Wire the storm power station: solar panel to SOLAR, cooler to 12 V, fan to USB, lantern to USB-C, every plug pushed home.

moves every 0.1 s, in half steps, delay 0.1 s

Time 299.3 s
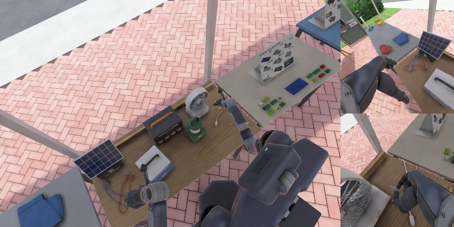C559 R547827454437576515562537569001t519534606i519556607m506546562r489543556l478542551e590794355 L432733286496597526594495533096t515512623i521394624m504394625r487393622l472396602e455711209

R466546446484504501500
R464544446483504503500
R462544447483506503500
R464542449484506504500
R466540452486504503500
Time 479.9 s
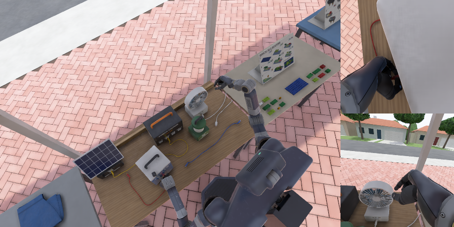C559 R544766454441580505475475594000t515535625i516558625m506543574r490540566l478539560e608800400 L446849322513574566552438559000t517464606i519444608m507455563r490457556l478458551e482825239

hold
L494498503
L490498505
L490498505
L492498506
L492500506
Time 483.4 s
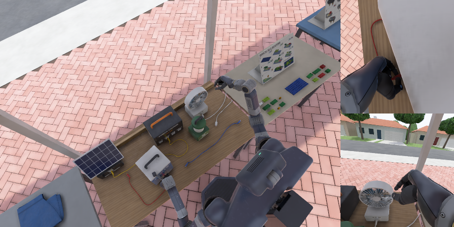C559 R544766453441580505475475594000t515535625i516558625m506543574r490540566l478539560e608800400 L447849322514574566553438559000t519464606i519444608m507455563r490457556l478458551e482825239

hold
Lt503482489i504518487
Lt501494497i501507496
Lt500501500i500499500
Lt501502500i500498500
Lt501503500i500497500
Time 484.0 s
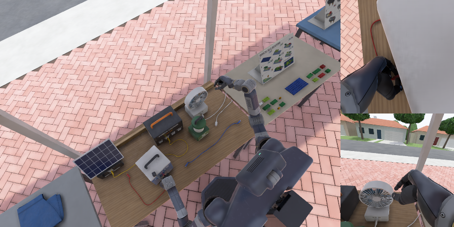C559 R544766453441580505475475594000t515535625i516558625m506543574r490540566l478539560e608800400 L446849323513574566553439559001t518466606i518443608m507455563r490457556l478458551e482825239

Lt501505501i500496500
Lt500508500i499491499m500501505r500502504l501502502
Lt499505500i499493499m500501506r500501503l501502506
Lt499501500i499496500m500500506r500502507l500501504
Lt499498500m499500506r500501504l500501503
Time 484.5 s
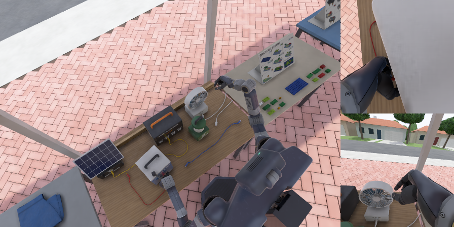C559 R544766454441580505475475594000t515535625i516558625m506543574r490540566l478539560e608800400 L445849323513574566553439559013t518474606i518434607m507456568r490458559l479460555e482825240

Lm499500505r500500504l500500502
Lr500500502
L500496497m500500502r500500502l500500502
L501490490r500500502e493492493
L502482480r500500502l500500502
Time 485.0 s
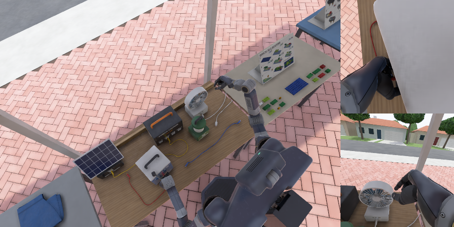C559 R544766454441580505475475594000t515535625i516558625m506543574r490540566l478539560e608800400 L445848323513574566553438559011t517471606i517434608m506456574r490459564l478461558e482825240

L503472467r500501501l501500501
L504466460r500501501l501500501
L504470463
L503480473
L502490486
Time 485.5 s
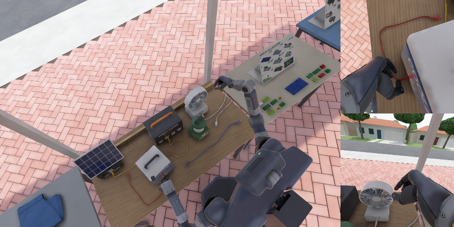C559 R544766453441580505475475594000t515535625i516558625m506543574r490540566l478539560e608800400 L446841314513574566553438559011t517471606i517434608m506456574r490460566l479461560e483824235

hold
L501498499
hold
L500498497t500503500i500498500
L488492486497502506500
L470486473494504513500e489482482
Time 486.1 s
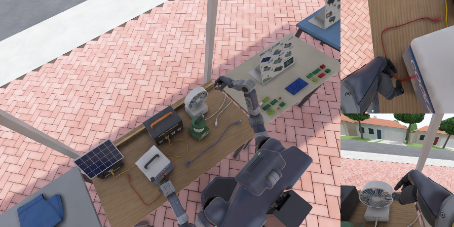C559 R544766454441580505475475594000t515535625i516558625m506543574r490540566l478539560e608800400 L446840313513574566553439559013t517473606i517433608m506456574r490460566l479461560e483824234

L454478461490508520500e487476472
L442474451490510526500e491472465
L434472445489512527500e497472462
L428472448487512529500e497472465
L423476460489514530500e494472471
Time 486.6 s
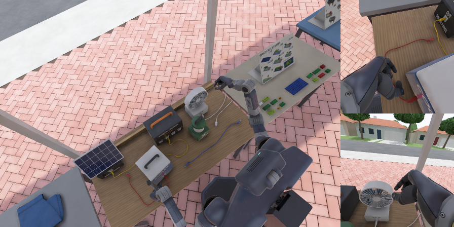C559 R544766453441580505475475594000t515535625i516558625m506543574r490540566l478539560e608800400 L430834301501582558569458558015t517474606i517432608m506456574r490460566l479461560e481817226

L417482473490518529500e490474478
L409490490493522526500e482476490
L404496505495524523500e473478500
L405504519497524521500e467480510
L407510529497524519500e463480520
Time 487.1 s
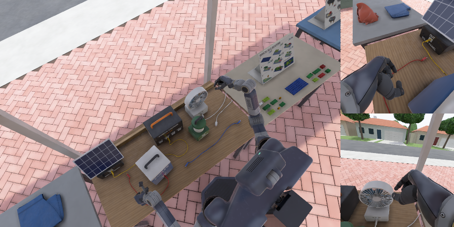C559 R544766453441580505475475594000t515535625i516558625m506543574r490540566l478539560e608800400 L405831298492585552587481545015t517474606i517432608m506456574r490460566l479461560e477810222

L411518538495526517500e460482529
L417526547497528516500e459484536
L425534553498528514500e458486543
L432540557498528511500e459486549
L442540555498526509500e462488554
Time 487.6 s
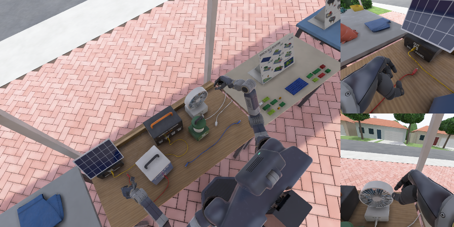C559 R544766453441580505475475594000t515535625i516558625m506543574r490540566l478539560e608800400 L382838310494586551598495521015t517474606i517432608m506456574r490460566l479461560e466804230

L453536549499522507500e467490554
L468526538497516506500e474490544
L479518527499510504500e483494533
L491508513e491498519
hold
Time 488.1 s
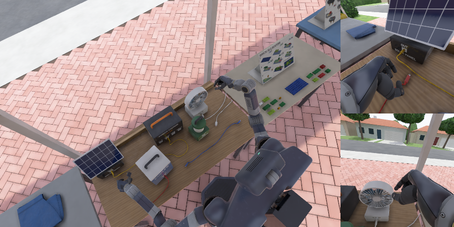C559 R544766453441580505475475594000t515535625i516558625m506543574r490540566l478539560e608800400 L371846320498587549600500505015t517474606i517432608m506456574r490460566l479461560e458801242

hold
L503500500
hold
hold
hold
L504500501
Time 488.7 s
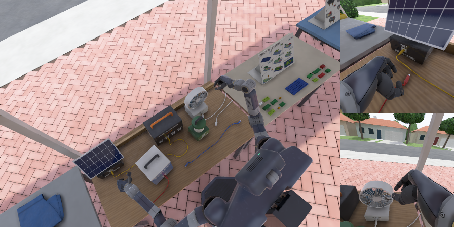C559 R544766453441580505475475594000t515535625i516558625m506543574r490540566l478539560e608800400 L371846320498587550600500505015t517474606i517432608m506456574r490460566l479461560e458801242

hold
L503498500
hold
hold
L501512514
L500526530500496500500
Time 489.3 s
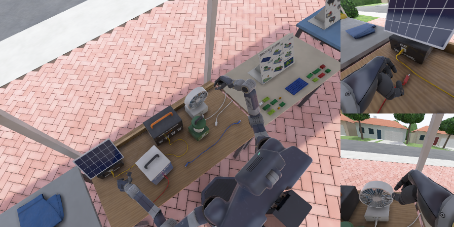C559 R544766453441580505475475594000t515535625i516558625m506543574r490540566l478539560e608800400 L372847321498587550600500505015t517474606i517432608m506456574r490460566l479461560e458802242

L500534535
L500536530499496501500
L501532520
L502528510501498501500
L500524503
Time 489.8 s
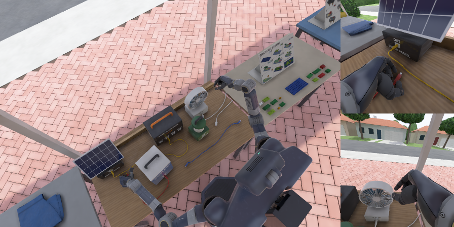C559 R544766454441580505475475594000t515535625i516558625m506543574r490540566l478539560e608800400 L371856328496587549600500508015t517474606i517432608m506456574r490460566l479461560e457804250

L501520501
L501510499
Li500499500
Lt499501500
Li499499500
L503506500t500496501i500504501
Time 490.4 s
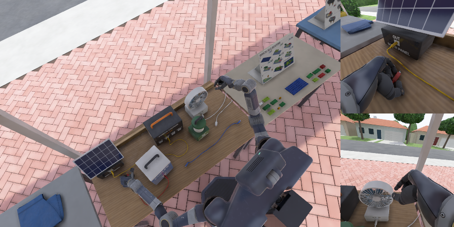C559 R544766454441580505475475594000t515535625i516558625m506543574r490540566l478539560e608800400 L371859329495587550600501508015t518474605i518432607m506456574r490460566l479461560e457806252

Li500504501
hold
Lt499497500i500505500
Lt499498500i500505500
Lt499498500i500505500
Lt499497500i500505500
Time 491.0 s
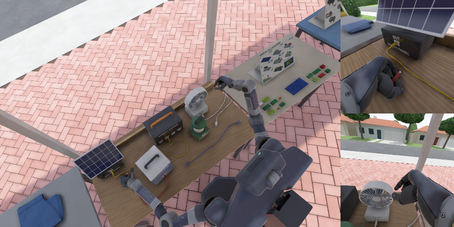C559 R544766454441580505475475594000t515535625i516558625m506543574r490540566l478539560e608800400 L371859329495587550600501508008t518470606i518437608m506456574r490460566l479461560e457806252

Lt499501500i500501500
Lt500498499i501503499m500500499r500500499l500500499
Lt500496498i501504498m500500497r500500497l500500497
hold
Li500504499m500500497r500500497
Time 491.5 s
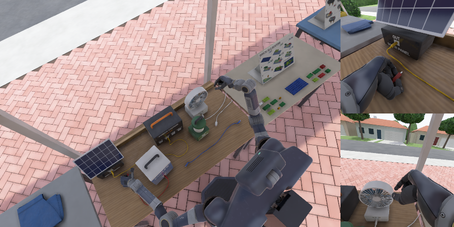C559 R544766454441580505475475594000t515535625i516558625m506543574r490540566l478539560e608800400 L371859329495587550600501508005t519469606i519440607m506456573r490460565l479461558e457806252

Lm500500497r500500497l501499498
hold
Lt500498500m500500497r500500497l501499498
Li501504499m500500497r500500497l500500498
hold
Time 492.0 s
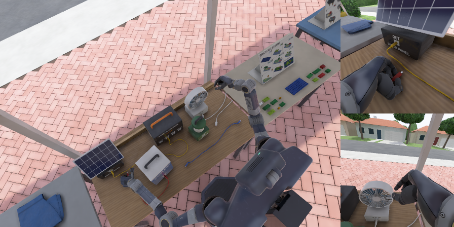C559 R544766454441580505475475594000t515535625i516558625m506543574r490540566l478539560e608800400 L371859329495587550600501508003t518467605i518441607m506456568r490460561l479460555e457806252

Lt500498499m500499498r500499498l500499498
Lt500496498i501506498
L504498498t500491496i501510496r500498499
L504492498t500487494i502514493m500500499
L501482499t501486494r500499499l500500499e493486496
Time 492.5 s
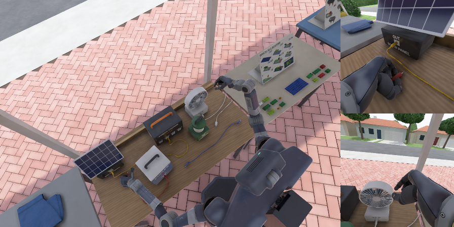C559 R544766453441580505475475594000t515535625i516558625m506543574r490540566l478539560e608800400 L371859329495587550600500508002t518466605i519442607m506455565r490459558l479459552e458806252

L500474497t502490496i502510495m500500498r499499498
L501464499t502495498i500506497
L503456500
L501458499t501494498
L501468499
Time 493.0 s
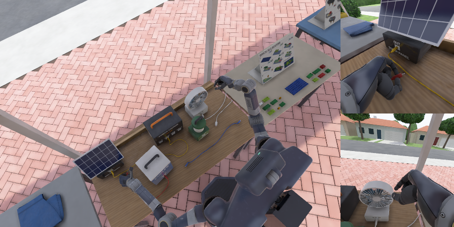C559 R544766453441580505475475594000t515535625i516558625m506543574r490540566l478539560e608800400 L371851329496587550600500508001t517465605i520443608m506455563r490457556l478459551e456803250

L501482499
hold
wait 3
L501498499
L501496499
hold
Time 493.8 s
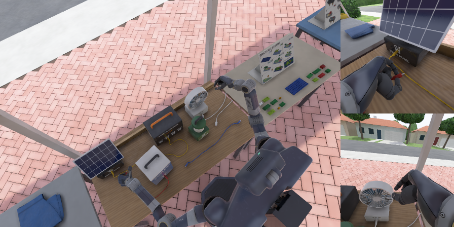C559 R544766453441580505475475594000t515535625i516558625m506543574r490540566l478539560e608800400 L371847329496587550600500508001t516465606i520443608m506455563r489457556l478459551e456801249

hold
hold
L516490482500498500500
L534480466500498497500
L551472449500496497500e524508441
L563466439498494496500t502492496i500509495e533508430
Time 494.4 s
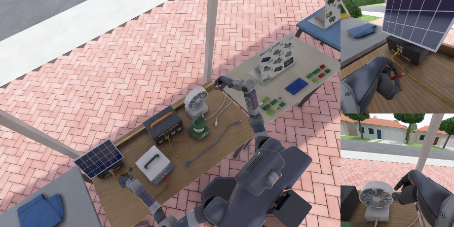C559 R544766454441580505475475594000t515535625i516558625m506543574r490540566l478539560e608800400 L374845325496587550600500509001t516465606i520443608m506455563r489457556l478459551e458803244

L570462431500494494500t502490496i500510495e542510430
L573462431500494494500t503489495i502511494e548512435
L580466438498492496500t503487494i503512493e549514442
L588470447497490497500t503486493i502514492e551516449
L597476458494486497500t503485492i499514491e550518462
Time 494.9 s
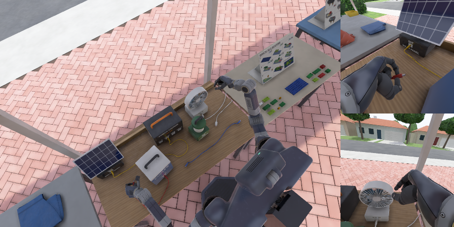C559 R544766453441580505475475594000t515535625i516558625m506543574r490540566l478539560e608800400 L393835308495587549599497516000t516465606i522444608m506455563r489457556l478459551e470806226

L603482469493484499500e547522475
L608488482493484502500e542524487
L609492490493484502500e535526497
L609494502493486502500e524524506
L608496512494490503500e515522513
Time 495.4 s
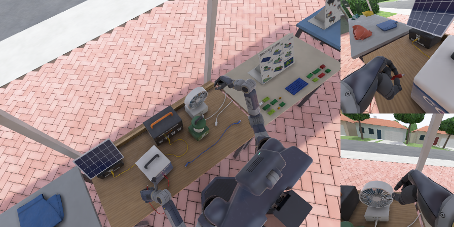C559 R544766453441580505475475594000t515535625i516558625m506543574r490540566l478539560e608800400 L420831300486590543595500531000t515464606i519444608m506455563r489457556l478459551e483813219

L603496526497498503500e507522519
L600498542501506501500e499522528
L593500555504512501500e489520536
L588502561504516501500e482520543
L585502564506516503500t503487493i502513492l500499499e481522551
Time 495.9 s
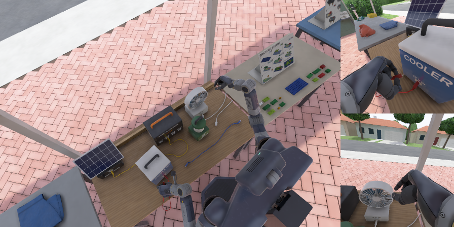C559 R544766454441580505475475594000t515535625i516558625m506543574r490540566l478539560e608800400 L447830309483589542595503531000t515464606i519444608m506455563r489457556l478459551e485819224

L583502567506516503500t503492496i501509495m500499499r500499499
L576504571504516504500t503493497i501507496
L568506577506514505500
L554510586505510507500e504534598
L539516594502504507500e508530604
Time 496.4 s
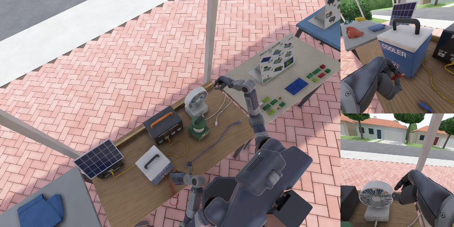C559 R544766454441580505475475594000t515535625i516558625m506543574r490540566l478539560e608800400 L468831328486586549598505518001t516465606i519444608m506454562r490457556l478458550e482826243

L523522599502500507500i501508496e508518604
L509524600500496508500t502490496i501510495m500500501e499504599
L485528594499488507500t503489495i502511494e488490597
L461530588499480504500t503487494i503512493e480478590
L440532578499476501500t503486493i501514491e480472582
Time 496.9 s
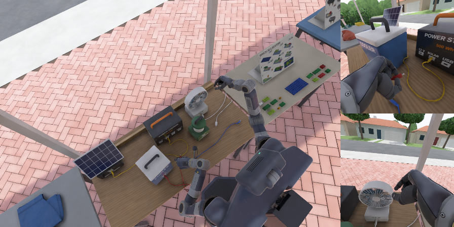C559 R544766454441580505475475594000t515535625i516558625m506543574r490540566l478539560e608800400 L472837355479586547597512521001t516465606i520444609m506454563r490457556l478458550e482830271

L428532567497472500500t503485491i500514490e482470573
L426530555497472500500e486468569
L432524546497474500500e490468561
L448516534499480499500t503485492e494474548
L464510522500486500500e496480534
